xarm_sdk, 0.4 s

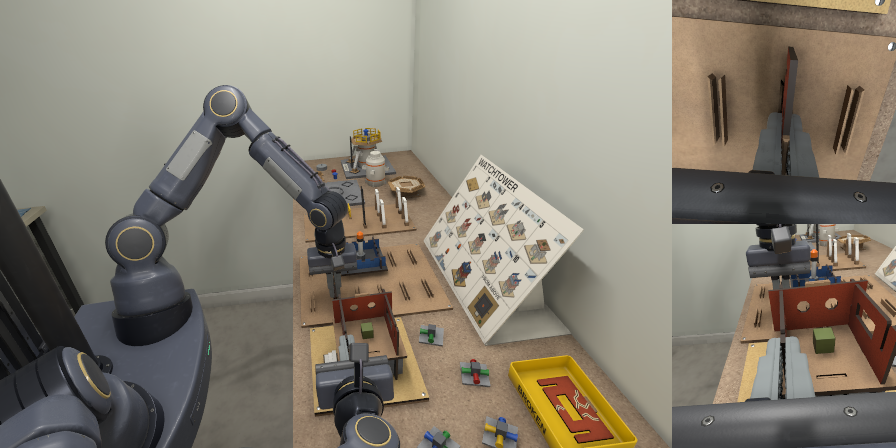R 455 -85 121, 7 98 -20, 100 -7 1, 3. L 469 173 30, 0 1 -100, -100 7 0, 4. Base. Camera 391 -558 627, 11 87 -49, 98 -16 -7
right.set_servo_cartesian([454.7, -85.3, 121.3, 177.5, -78.3, 88.4])
right.set_gripper_position(22)
left.set_servo_cartesian([468.6, 173.2, 29.9, -180.0, 0.3, -93.8])
left.set_gripper_position(28)
base.move(0.0, 0.0, 0.0)

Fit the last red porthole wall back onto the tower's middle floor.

right.set_servo_cartesian([455.1, -85.0, 120.6, 176.3, -78.0, 89.5])
right.set_gripper_position(2)
left.set_servo_cartesian([469.3, 171.6, 109.8, -179.9, 0.3, -93.8])
left.set_gripper_position(0)
base.move(0.0, -0.1, 0.0)
